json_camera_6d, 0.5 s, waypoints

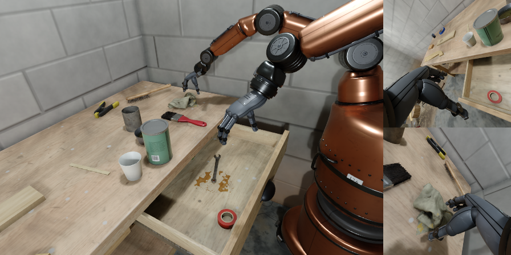R -1 -191 1196, 7 85 53, -84 -24 49, 74, tips 13 -2 105, 18 83 106, 3 86 106, -10 84 102. L 120 13 591, 7 84 53, 94 -23 24, 81, tips 13 10 103, 18 -89 104, 3 -89 105, -11 -90 102. Camera 718, -7 -84 -53
{"right": {"position": [-0.001, -0.191, 1.196], "rotation": [-0.544, 0.473, -0.693, -0.836, -0.240, 0.493], "gripper": 0.074, "thumb": [0.013, -0.002, 0.105], "index": [0.018, 0.083, 0.106], "middle": [0.003, 0.086, 0.106], "ring": [-0.010, 0.084, 0.102]}, "left": {"position": [0.120, 0.013, 0.591], "rotation": [-0.322, -0.486, 0.812, 0.944, -0.230, 0.236], "gripper": 0.081, "thumb": [0.013, 0.010, 0.103], "index": [0.018, -0.089, 0.104], "middle": [0.003, -0.089, 0.105], "ring": [-0.011, -0.090, 0.102]}}

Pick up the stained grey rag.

{"right": {"position": [-0.030, -0.155, 1.236], "rotation": [-0.539, 0.475, -0.696, -0.840, -0.239, 0.487], "gripper": 0.065, "thumb": [0.013, 0.000, 0.105], "index": [0.018, 0.083, 0.105], "middle": [0.003, 0.078, 0.105], "ring": [-0.010, 0.078, 0.102]}, "left": {"position": [0.120, 0.013, 0.590], "rotation": [-0.322, -0.486, 0.812, 0.944, -0.230, 0.236], "gripper": 0.081, "thumb": [0.013, 0.010, 0.103], "index": [0.018, -0.089, 0.104], "middle": [0.003, -0.089, 0.105], "ring": [-0.011, -0.090, 0.102]}}
